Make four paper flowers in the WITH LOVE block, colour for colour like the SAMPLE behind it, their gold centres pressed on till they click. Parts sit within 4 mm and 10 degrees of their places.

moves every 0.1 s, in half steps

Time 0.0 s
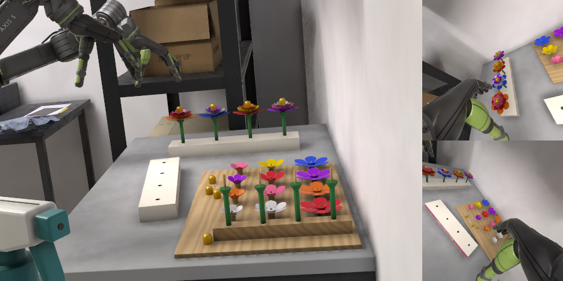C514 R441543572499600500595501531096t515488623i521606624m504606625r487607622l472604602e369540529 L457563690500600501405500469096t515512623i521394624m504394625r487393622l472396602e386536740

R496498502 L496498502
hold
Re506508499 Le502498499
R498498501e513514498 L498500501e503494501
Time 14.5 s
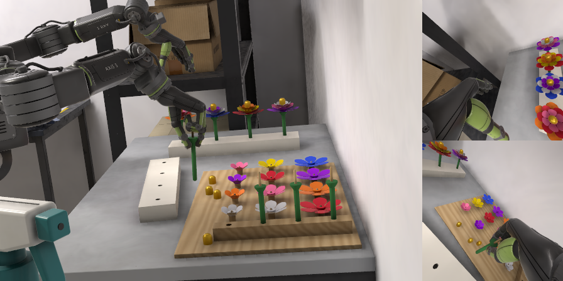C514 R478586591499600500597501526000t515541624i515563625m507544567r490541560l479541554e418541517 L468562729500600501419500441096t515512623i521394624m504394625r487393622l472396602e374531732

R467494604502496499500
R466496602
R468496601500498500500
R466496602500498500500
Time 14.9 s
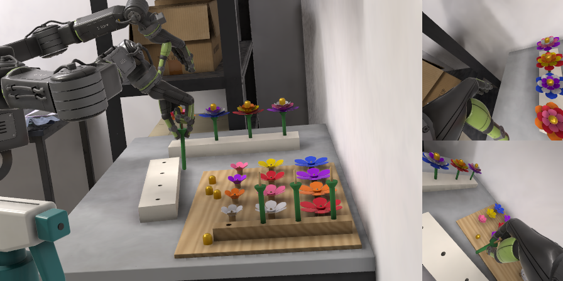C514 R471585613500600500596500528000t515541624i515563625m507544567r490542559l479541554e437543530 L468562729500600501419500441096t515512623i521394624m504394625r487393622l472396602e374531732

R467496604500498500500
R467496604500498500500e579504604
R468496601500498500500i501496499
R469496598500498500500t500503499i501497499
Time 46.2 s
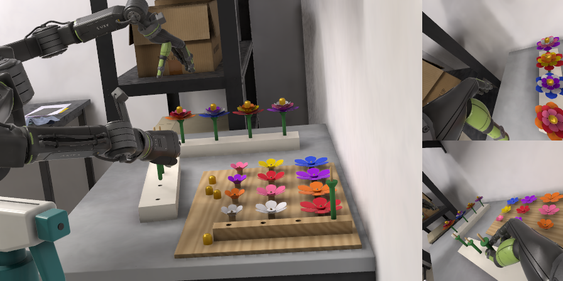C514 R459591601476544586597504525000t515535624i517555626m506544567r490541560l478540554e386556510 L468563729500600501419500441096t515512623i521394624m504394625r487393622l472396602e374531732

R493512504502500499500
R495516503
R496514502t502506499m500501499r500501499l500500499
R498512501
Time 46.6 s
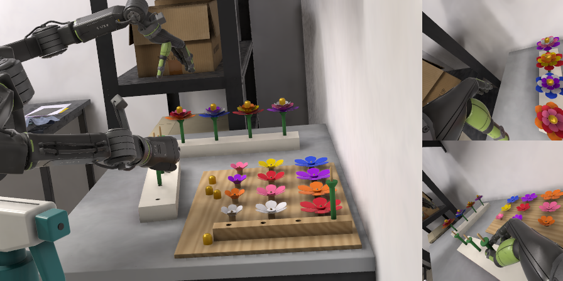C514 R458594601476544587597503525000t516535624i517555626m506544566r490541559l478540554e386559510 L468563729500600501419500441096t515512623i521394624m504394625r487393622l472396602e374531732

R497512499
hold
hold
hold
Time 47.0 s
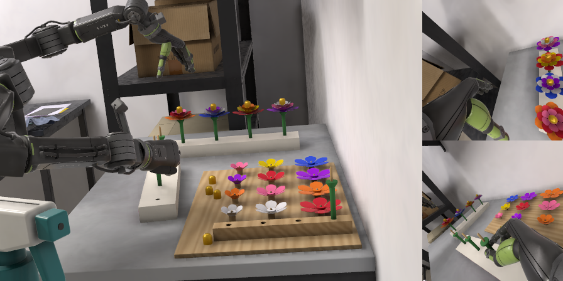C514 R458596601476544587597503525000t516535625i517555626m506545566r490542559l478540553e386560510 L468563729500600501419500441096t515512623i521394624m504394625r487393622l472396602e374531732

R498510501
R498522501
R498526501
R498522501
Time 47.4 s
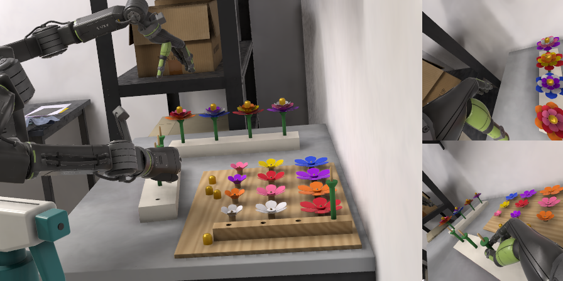C514 R458601601476544587597503525000t516535625i517555626m506545566r490542559l478540553e386562511 L468563729500600501419500441096t515512623i521394624m504394625r487393622l472396602e374531732

R496512502
hold
R496500500498500501500
hold
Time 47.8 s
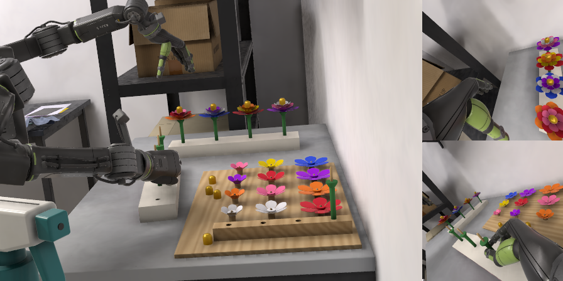C514 R458602601476544587597504525000t517535625i517555626m506545566r490542559l478540553e386563511 L468562729500600501419500441096t515512623i521394624m504394625r487393622l472396602e374531732

hold
Rt499505498i500496499
Rt500502500i500499500
Rt500499500i500501500
R498498501t500496500i500503499
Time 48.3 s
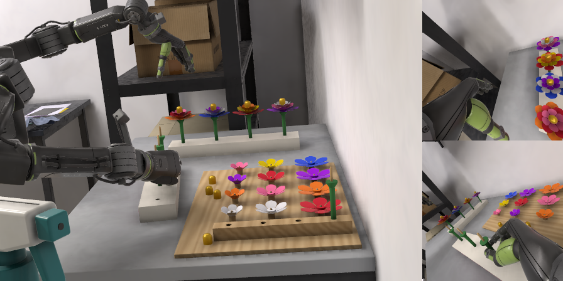C514 R458602601476544587597504525002t517534625i516556626m506545566r490542559l478540553e386563511 L468563729500600501419500441096t515512623i521394624m504394625r487393622l472396602e374531732

Rt500495500i500505500
Rt499486500i499516500m500500502r500500502l501499502
Rt499490500i499514500r500500503l501499504
Rt499494500i499509500m500498505r500500504
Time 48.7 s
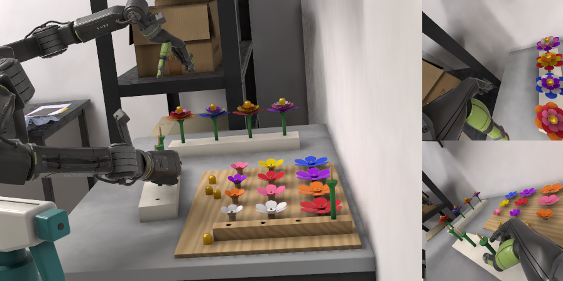C514 R458602601476544587597504525020t516523625i516570626m506545567r490541561l479539555e386563511 L468563729500600501419500441096t515512623i521394624m504394625r487393622l472396602e374531732

Rt499499500i499502500m500500505l500500504
Rm500500505r500500502l500500502
R497496499m500500502r500500502l500500502
R501486488m500500502
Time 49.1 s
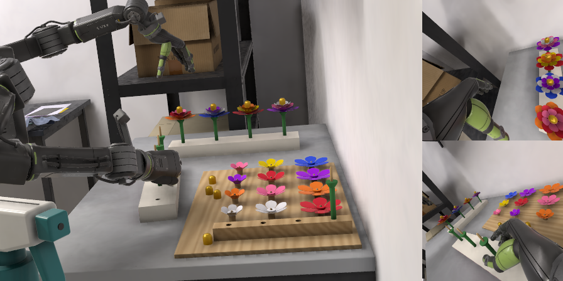C514 R458602601476544586597504525021t515521625i515572626m506544573r490541564l478539559e386562511 L468563729500600501419500441096t515512623i521394624m504394625r487393622l472396602e374531732

R504474476r500499501
R507466470r500499501
R508464471499500498500
R509468478490496494500
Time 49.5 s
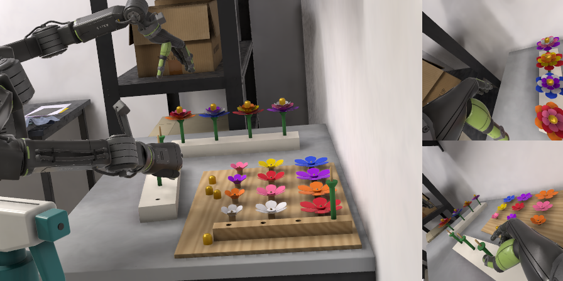C514 R460596595476545586597503525021t515521625i515572626m506544574r490540566l478539560e383561510 L468562729500600501419500441096t515512623i521394624m504394625r487393622l472396602e374531732

R509474487479494490500
R511478495471492487500
R510478497469490487500
R510478497469490487500
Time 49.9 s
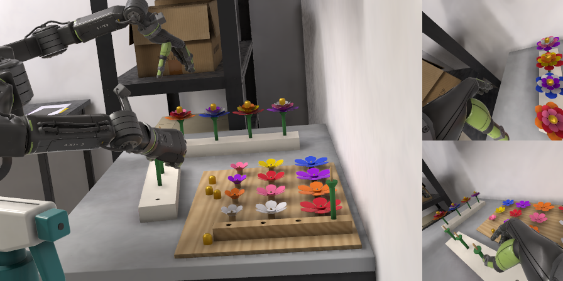C514 R463592592476562575595500530021t515521625i515572626m506544574r490540566l478539560e388551509 L468563729500600501419500441096t515512623i521394624m504394625r487393622l472396602e374531732

R510478497470490484500
R509478496470490484500
R509478496468492485500e519474502
R510478497468492485500e522478504
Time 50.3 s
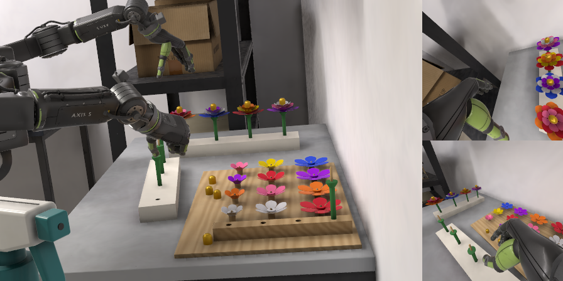C514 R465588591480580556593498537021t515521625i515572626m506544574r490540566l478539560e392543509 L468562729500600501419500441096t515512623i521394624m504394625r487393622l472396602e374531732

R510478497470492486500
R508480498469490487500
R507480496468490485500
R509480496468490485500
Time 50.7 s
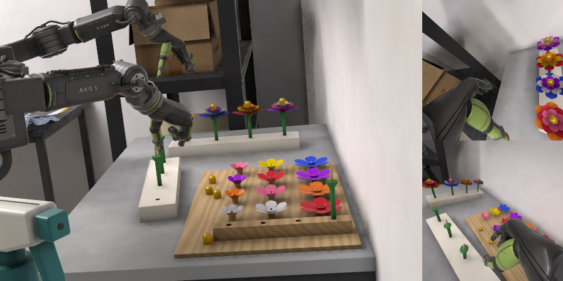C514 R468585589486593534590497544021t515521625i515572626m506544574r490540566l478539560e397538510 L468563729500600501419500441096t515512623i521394624m504394625r487393622l472396602e374531732

R509480496469490487500
R508480498469490487500
R508482498470492486500
R508484498473494487500
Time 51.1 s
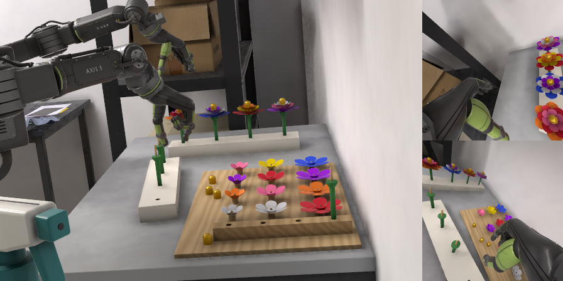C514 R471582587495599511586499551021t515521625i515572626m506544574r490540566l478539560e403536511 L468563729500600501419500441096t515512623i521394624m504394625r487393622l472396602e374531732

R504486498477494489500
R500490500486496494500
hold
hold
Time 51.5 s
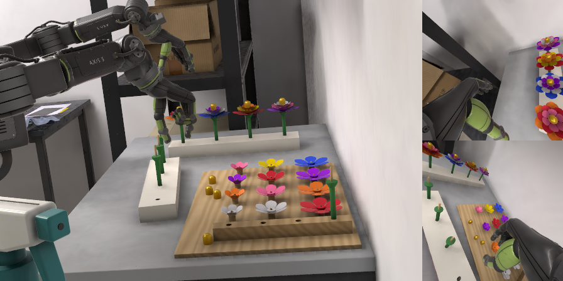C514 R472580586500600500585500553021t515521625i515572626m506544574r490540566l478539560e406536512 L468563729500600501419500441096t515512623i521394624m504394625r487393622l472396602e374531732

R497498499
R501498497
R517498485500504500500
R536498469500510500500
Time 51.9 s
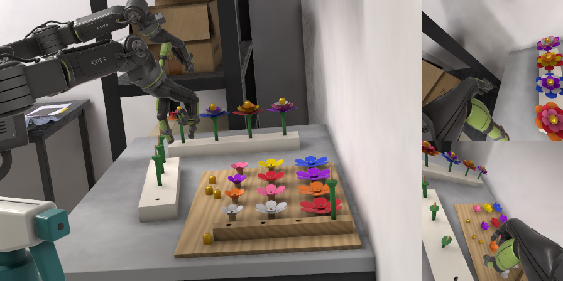C514 R475580584500600500586501552021t515521625i515572626m506544574r490540566l478539560e406536512 L468562729500600501419500441096t515512623i521394624m504394625r487393622l472396602e374531732

R554498451500518500500e508504503
R566498440499526498500e513510503
R573496435501530497500
R573496437499532498500
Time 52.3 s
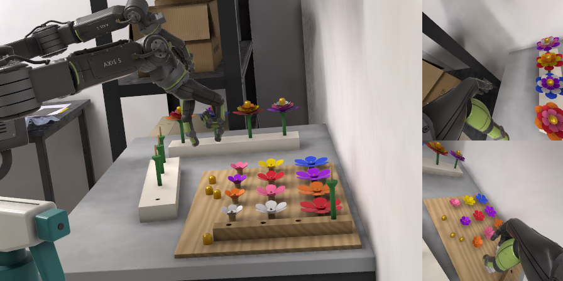C514 R491580571500600500594500534021t515521625i515572626m506544574r490540566l478539560e409537513 L468562728500600501419500441096t515512623i521394624m504394625r487393622l472396602e374531732

R570498438500534500500
R568496439499534498500
R566496440499534498500
R565496443499534498500
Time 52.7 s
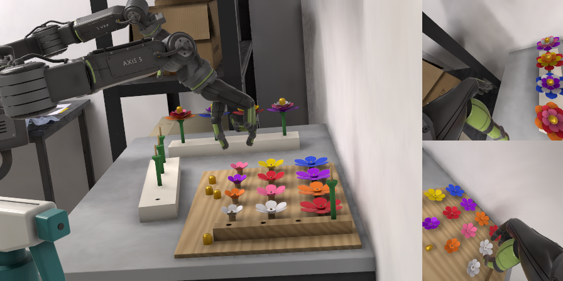C514 R506580558499600500600501509021t515521625i515572626m506544574r490540566l478539560e415537516 L468563729500600501419500441096t515512623i521394624m504394625r487393622l472396602e374531732

R567496442499534498500
R567498442499534498500
R566498440499536498500
R568496439499536498500
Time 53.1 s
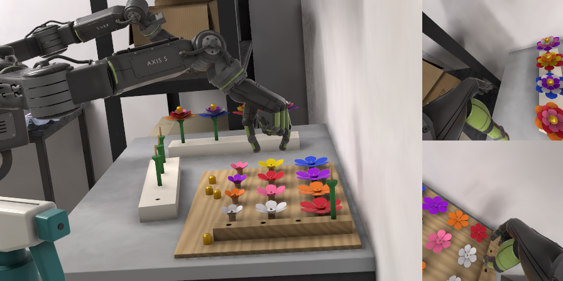C514 R522581545500600501599501483021t515521625i515572626m506544574r490540566l478539560e424539520 L468563729500600501419500441096t515512623i521394624m504394625r487393622l472396602e374531732

R570496438499534498500
R573498437497532499500
R573500437497528499500
R569504441499526498500
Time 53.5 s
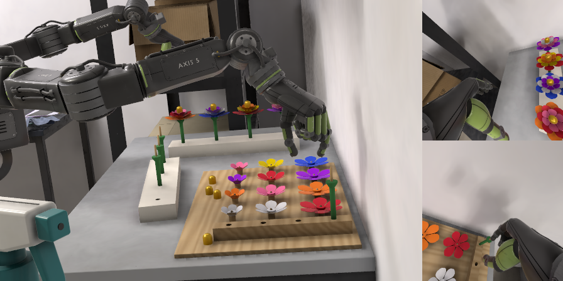C514 R538581531499600501592501461021t515521625i515572626m506544574r490540566l478539560e438543531 L468563729500600501419500441096t515512623i521394624m504394625r487393622l472396602e374531732

R553508454499520498500
R536508469499512498500
R517502485
R503498496496502497500
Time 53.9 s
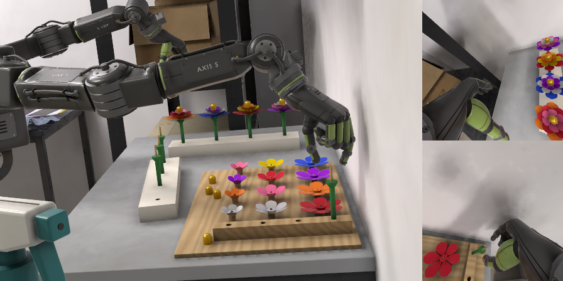C514 R546583525499600501589501454021t515521625i515572626m506544574r490540566l478539560e448544542 L468563729500600501419500441096t515512623i521394624m504394625r487393622l472396602e374531732

hold
hold
R498514501
R500532500
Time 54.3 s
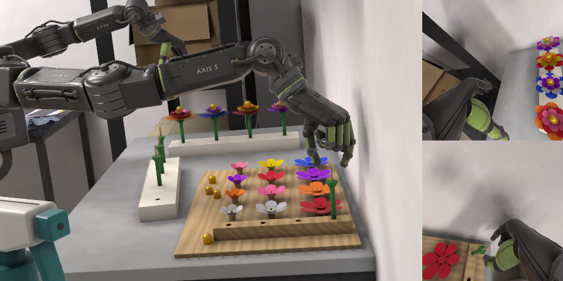C514 R546586525500600500589500454021t515521625i515572626m506544574r490540566l478539560e447545542 L468562729500600501419500441096t515512623i521394624m504394625r487393622l472396602e374531732

R500538500
R498536501
R496534502
R494530501
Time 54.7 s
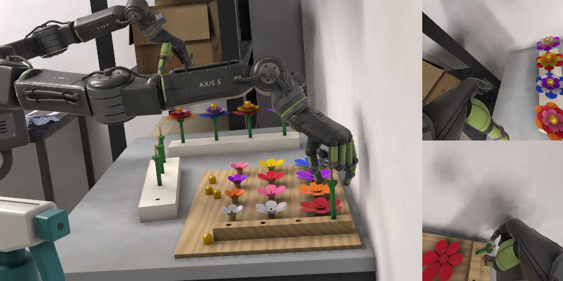C514 R546594525500600500589500454021t515521625i515572626m506544574r490540566l478539560e447548542 L468563729500600501419500441096t515512623i521394624m504394625r487393622l472396602e374531732

R494522501
R496516500
hold
R496500502
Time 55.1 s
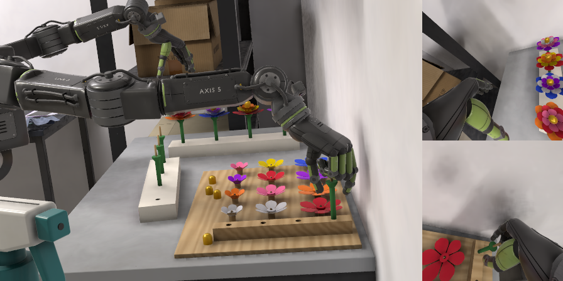C514 R546598525500600500589500454021t515521625i515572626m506544574r490540566l478539560e447549542 L468563729500600501419500441096t515512623i521394624m504394625r487393622l472396602e374531732

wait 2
Rt500506500i500494500
R496496502
Rt500506500i500494500
Rt499505500i500493500
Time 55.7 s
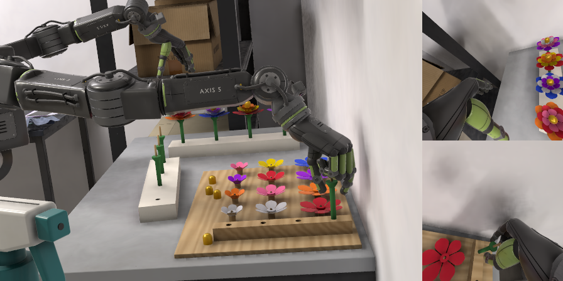C514 R546598525500600500589500454013t515527625i515566626m506544574r490540566l478539560e447549542 L468563729500600501419500441096t515512623i521394624m504394625r487393622l472396602e374531732

Rt499505500i500494500
Rt500505500i501493500
Rt500506500i501493500
Rt500506500i501493500
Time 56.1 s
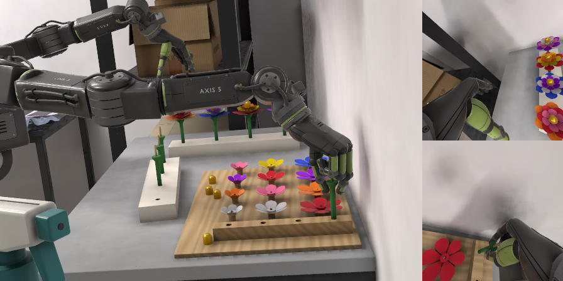C514 R546598525500600500589500454003t515533625i516558626m506544574r490540566l478539560e447549542 L468563729500600501419500441096t515512623i521394624m504394625r487393622l472396602e374531732

Rt500506499i501493499
Rt501505498i501494498
Rt501508497i501492497m500500497r500500497l501500497
Ri501493497
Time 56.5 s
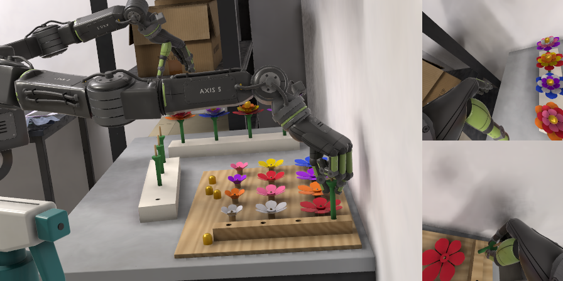C514 R546598525500600500589500454001t515534625i516556626m506544573r490540565l479539559e447549542 L468563729500600501419500441096t515512623i521394624m504394625r487393622l472396602e374531732

R495484503t501507498i501494498m500500497r500500497
R495462503m500500497r500500497l500500498e500484500
R487446504500496500500
R475442513500492500500m500500497r500501498l500501498
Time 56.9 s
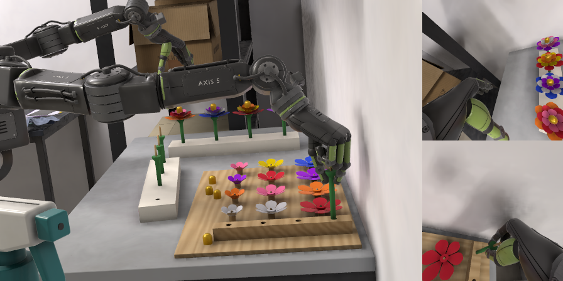C514 R545592526500600500589500455000t515535624i516556626m506544569r490540561l479539556e446546540 L468563729500600501419500441096t515512623i521394624m504394625r487393622l472396602e374531732

R454456525500486500500
R435476539500476500500
R420492546500470500500
R418498550502466499500
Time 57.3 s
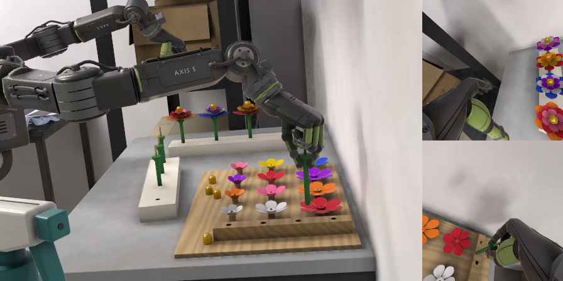C514 R533586533501600499595499469000t515535624i516556626m506544567r490541560l479540555e433542526 L468562729500600501419500441096t515512623i521394624m504394625r487393622l472396602e374531732

R421500548503466501500
R427500546501464502500
R430498544501464502500e447486470
R431498541501464502500
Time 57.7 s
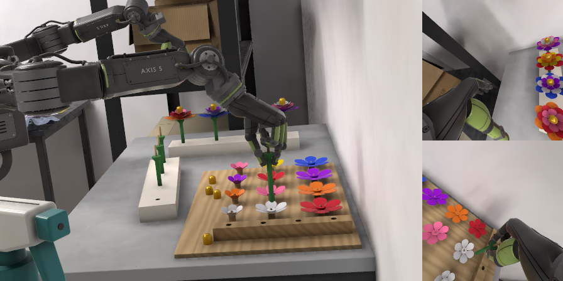C514 R517586543501600499600499495000t515535624i516556626m506544567r490541560l479540555e420537518 L468563729500600500419500441096t515512623i521394624m504394625r487393622l472396602e374531732

R433498540501464502500
R435500539501464502500m500500499r500501499l500500499
R435498539503464501500
R435498539500464500500
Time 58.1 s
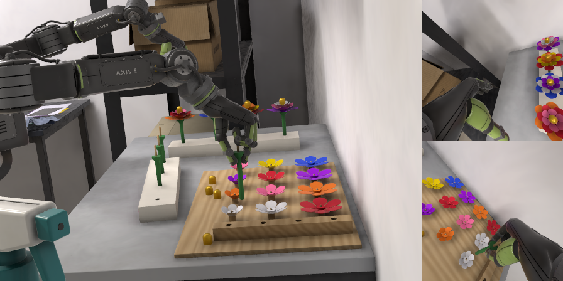C514 R503587551500600500598500521000t515535624i516556626m507544567r490542559l478540554e409534513 L468563729500600501419500441096t515512623i521394624m504394625r487393622l472396602e374531732

R435498539500464500500
R436498541501464502500
R433498540501464502500
R433498540501464502500e467504492
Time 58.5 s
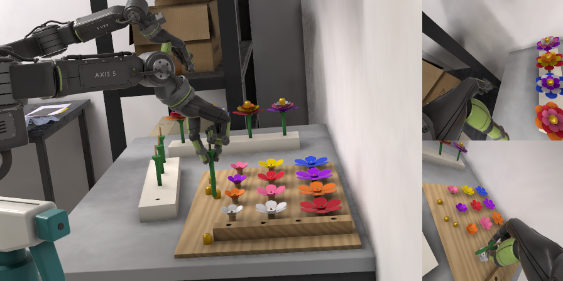C514 R488587560500600499588500547000t515535624i516556626m507544567r490542559l478540554e401533511 L468563729500600501419500441096t515512623i521394624m504394625r487393622l472396602e374531732

R429498542500464500500e464508491
R426498544500466500500e468508494
R423498547501466502500
R419500549501466502500
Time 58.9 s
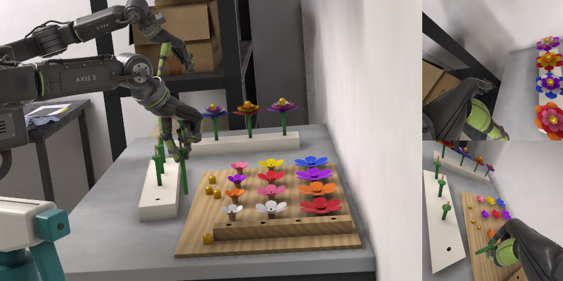C514 R473587569501600499573500568000t515535624i516556626m507544567r490542559l478540554e393534510 L468562729500600501419500441096t515512623i521394624m504394625r487393622l472396602e374531732

R424498545501472502500
R440498537501480502500
R461498524500486500500
R481498512
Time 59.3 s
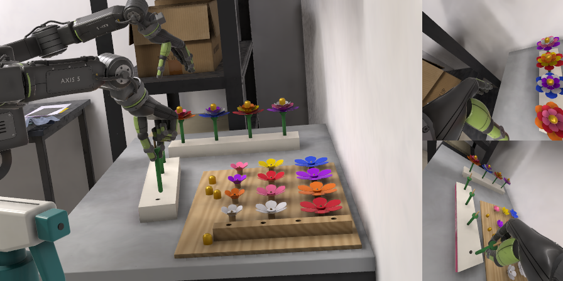C514 R460587577500600499561500579000t515535624i516556626m507544567r490542559l478540554e388534509 L468563729500600501419500441096t515512623i521394624m504394625r487393622l472396602e374531732

hold
hold
R492506502504500500500
R488516504507500501500
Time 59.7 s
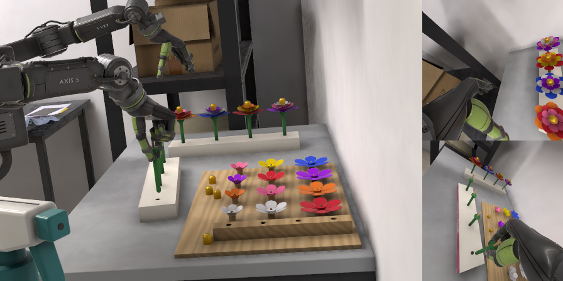C514 R459588577500600501560499580000t515535624i516556626m507544567r490542559l478540554e388534509 L468563729500600501419500441096t515512623i521394624m504394625r487393622l472396602e374531732

R490516503
R495514503
R498514501
R498510501
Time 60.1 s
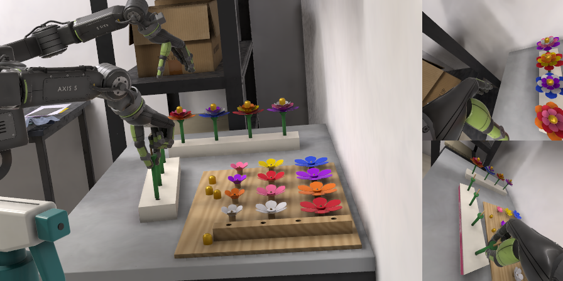C514 R458591578500600503560498580000t515535624i516556626m507544567r490542559l478540554e387534509 L468562729500600501419500441096t515512623i521394624m504394625r487393622l472396602e374531732

R498504501
hold
R497498499
hold
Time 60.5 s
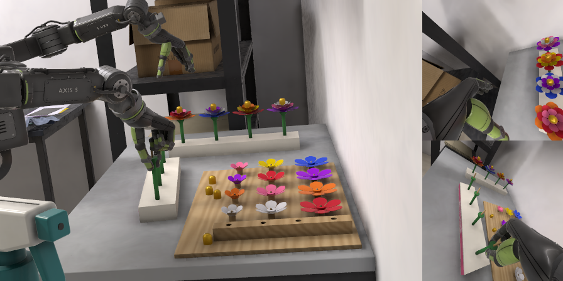C514 R458592578500600503560498580000t515535624i516556626m507544567r490542559l478540554e387534509 L468563729500600501419500441096t515512623i521394624m504394625r487393622l472396602e374531732

R498500501
R498510501
R498520501
R498524501
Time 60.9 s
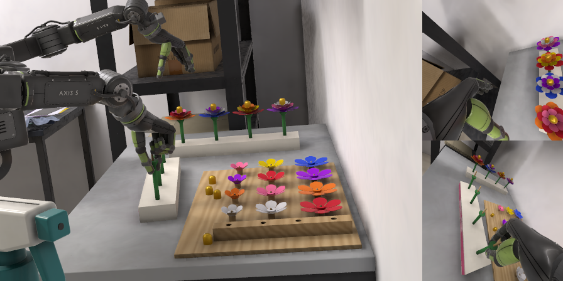C514 R458595578500600503560498580000t515535624i516556626m507544567r490542559l478540554e388534509 L468563729500600501419500441096t515512623i521394624m504394625r487393622l472396602e374531732

R496522502e504508500
R496514500
hold
hold
